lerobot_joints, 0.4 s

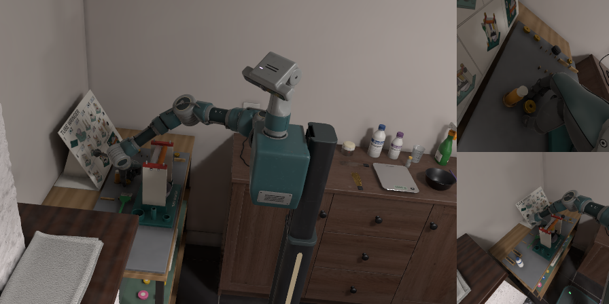R joints 82 32 -122 60 75 -82 139, 598 -341 28, 0 0 -100, -21 -98 0, 35, tips 15 22 125, 24 72 126, 7 72 126, -9 40 66, -21 39 59. Torso joints 714. Base. Camera 209 1233 1194, -1 -85 -52, -99 -5 10
{"j1.pos": 82.0, "j2.pos": 31.8, "j3.pos": -122.0, "j4.pos": 59.5, "j5.pos": 74.7, "j6.pos": -81.7, "j7.pos": 138.9, "grip.pos": 36, "thumb_x.pos": 14.8, "thumb_y.pos": 22.3, "thumb_z.pos": 124.8, "index_x.pos": 24.1, "index_y.pos": 71.6, "index_z.pos": 125.6, "middle_x.pos": 6.5, "middle_y.pos": 72.0, "middle_z.pos": 125.5, "ring_x.pos": -9.5, "ring_y.pos": 39.8, "ring_z.pos": 66.0, "little_x.pos": -20.9, "little_y.pos": 39.5, "little_z.pos": 59.3, "t1.pos": 714.3, "forward.pos": 0.0, "left.pos": 0.0, "turn_left.pos": 0.0}

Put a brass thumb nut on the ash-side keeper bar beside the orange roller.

{"j1.pos": 82.1, "j2.pos": 31.9, "j3.pos": -122.0, "j4.pos": 59.6, "j5.pos": 74.7, "j6.pos": -81.7, "j7.pos": 138.8, "grip.pos": 23, "thumb_x.pos": 14.8, "thumb_y.pos": 29.2, "thumb_z.pos": 124.8, "index_x.pos": 24.1, "index_y.pos": 65.6, "index_z.pos": 125.6, "middle_x.pos": 6.5, "middle_y.pos": 66.0, "middle_z.pos": 125.6, "ring_x.pos": -9.5, "ring_y.pos": 39.8, "ring_z.pos": 66.1, "little_x.pos": -21.6, "little_y.pos": 39.5, "little_z.pos": 58.7, "t1.pos": 714.3, "forward.pos": 0.0, "left.pos": 0.0, "turn_left.pos": 0.0}
